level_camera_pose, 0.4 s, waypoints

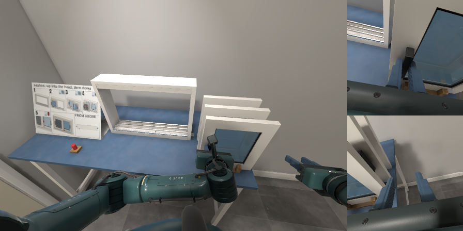R 424 397 260, 12 48 87, 99 0 -14, 40. L 140 421 328, 12 47 87, 99 0 -13, 13. Base. Head 7 38. Camera 575, 0 61 79, 100 0 0
R606599315512548587599500486040 L535605332512547587599500487013 B500500500 E500500

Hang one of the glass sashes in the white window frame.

L535601332512547587599500487000
